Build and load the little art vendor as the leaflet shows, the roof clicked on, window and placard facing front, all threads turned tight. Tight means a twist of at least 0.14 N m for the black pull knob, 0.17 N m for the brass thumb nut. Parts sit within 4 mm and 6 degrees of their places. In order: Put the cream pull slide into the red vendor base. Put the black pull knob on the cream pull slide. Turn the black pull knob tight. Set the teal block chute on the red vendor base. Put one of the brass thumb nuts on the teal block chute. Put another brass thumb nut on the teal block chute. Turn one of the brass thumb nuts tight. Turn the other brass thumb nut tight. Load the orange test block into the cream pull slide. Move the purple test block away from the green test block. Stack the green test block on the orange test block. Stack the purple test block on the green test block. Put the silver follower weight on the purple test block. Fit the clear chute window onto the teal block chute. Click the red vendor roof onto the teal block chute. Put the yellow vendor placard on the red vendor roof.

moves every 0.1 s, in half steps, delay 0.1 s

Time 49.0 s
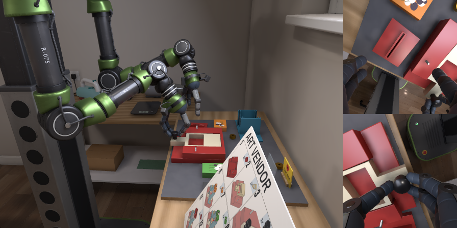C523 R500609456499600501419499559018t500483644i512519646m488517646e423570412 L518598490500600500530500404105t500562645i512440647m488439646e432570518

R500498500498540500500t500499500i500501500m500501500
R500498500500466500500t500498500i500502500m500502500
R500498502500412502500
R498500500500376500500
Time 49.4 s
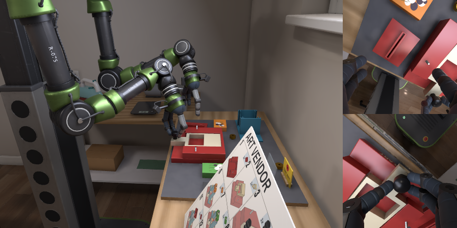C523 R500609456500600500430500571022t500481644i512521646m488519646e423570412 L518598490500600500530500404105t500562645i512440647m488439646e432570518

R496500500500364500500
R496498500500362498500
R498498500502370498500t500497502i500497501m500501501
R500498500502406496500t500501501i500498500m500497500
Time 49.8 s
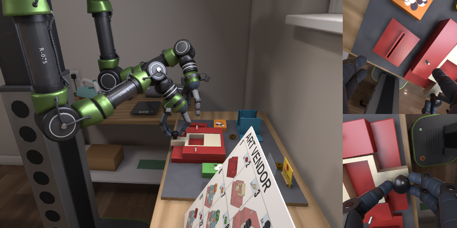C523 R500609456499600499400499499023t500481644i512521646m488520646e414570405 L518598490500600500530500404105t500562645i512440647m488439646e432570518

R500498500502456496500t500511496i500491497m500490497
R498498500500528498500t500521491i500485494m500483494
R498500498500588500500m500483494
R498500498500626500500t500512496i500490497m500488496
